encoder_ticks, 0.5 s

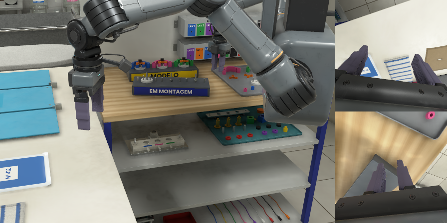R joints 23 123 -42 117 -63 20 45, 267 -579 114, 1 0 -100, -86 51 -1, 27. L joints 138 -6 126 78 74 53 -154, 529 414 306, 0 0 -100, 0 100 0, 94. Torso joints 380. Base. Camera 191 1344 770, 14 -90 -42, -99 -17 2
2314,3447,1572,3383,1334,2273,2557,27,3622,1977,3483,2937,2891,2646,301,94,380,0,0,2048

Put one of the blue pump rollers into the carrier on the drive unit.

2443,3576,1249,3445,1480,2237,2416,27,3622,1977,3483,2936,2891,2646,302,94,380,0,0,2048
